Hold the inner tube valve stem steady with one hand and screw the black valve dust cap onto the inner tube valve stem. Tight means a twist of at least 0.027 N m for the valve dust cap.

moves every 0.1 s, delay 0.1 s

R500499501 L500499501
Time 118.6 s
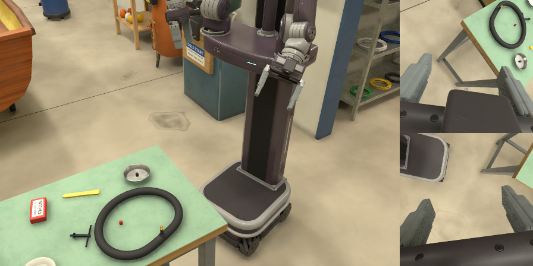C535 R490631579519596478467485407094e514536637 L557640493459568440409470528094e587542564

B502502500
B506506502
B512513504
B519520505
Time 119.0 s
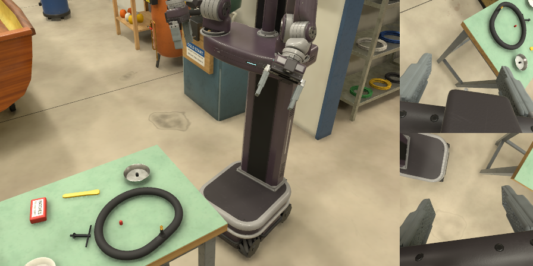C535 R490631578519596478467485407094e514536635 L557640491459568439409470528094e587542562

B525526506
B530531508
B534536509
B538540510
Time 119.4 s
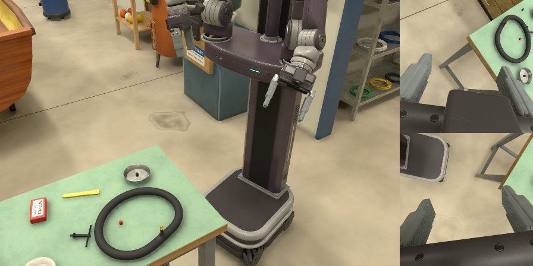C535 R493631559520596479469485406094e515536619 L561640474460568438408470526094e589542548

B542544512
R501500499 B545547512
B546549512
B547550513
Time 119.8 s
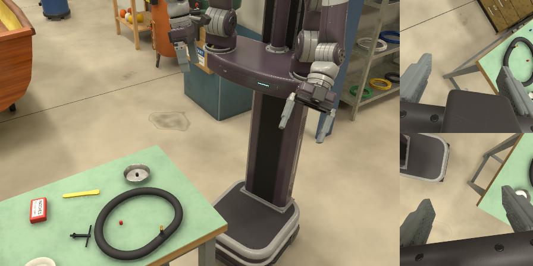C535 R497631529520596479473485405094e517536591 L568640446463568437407470523094e594542522

B548550513
B547549513
B545548512
B543545511
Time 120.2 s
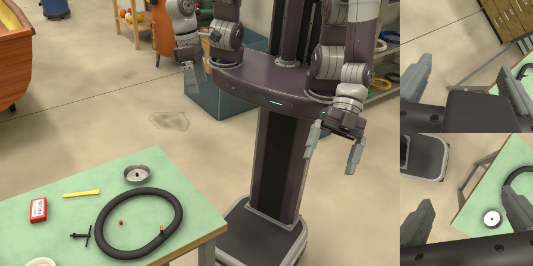C535 R503631495521596481477486404094e520536559 L577640416465568436407470519094e600542493

B540542511
B535538510
B531533508
B526527507
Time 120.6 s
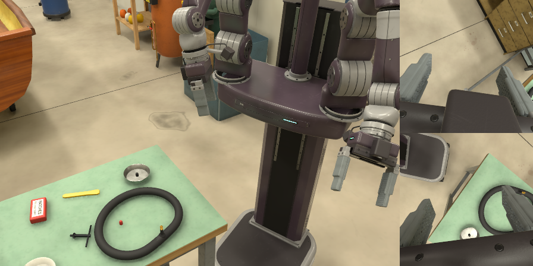C535 R509631469522596481480486403094e524536532 L586641392467568435406470516094e606542469

B520521506
B514515504
B509509502
hold
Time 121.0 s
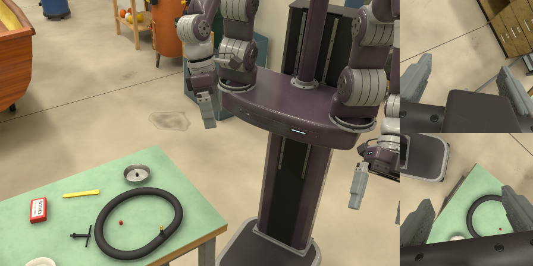C535 R512631456522596482481486403094e527536518 L590640380468568434406470515094e610542457

hold
hold
hold
hold
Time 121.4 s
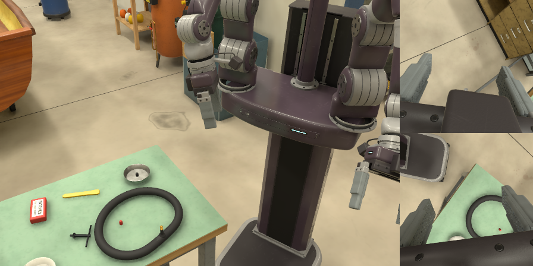C535 R512631457522596481481485403094e527536517 L590640381468568434406470515094e610542455

R497502501499496501497 L494502502500501500500
R492504504499491503500 L486503506499502499494
R488506506498487504494 L479504510499503498500
R486508507498484504487 L475505512499504498495
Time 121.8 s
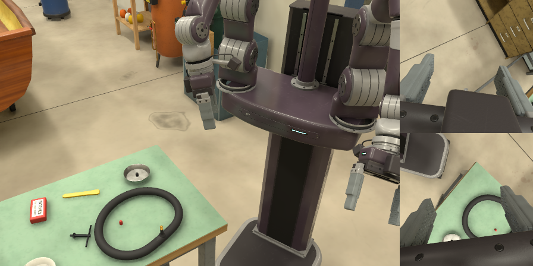C535 R510632457521596482491484402084e526536516 L586641382468568434406471517088e609542456

R484510508498480505500 L470507513499504499500e490503497
R481512509497477506491 L466510514499505499494e487503493
R478515510497475507500 L461513516498506498500
R476517510497472508491 L457514518498507497494
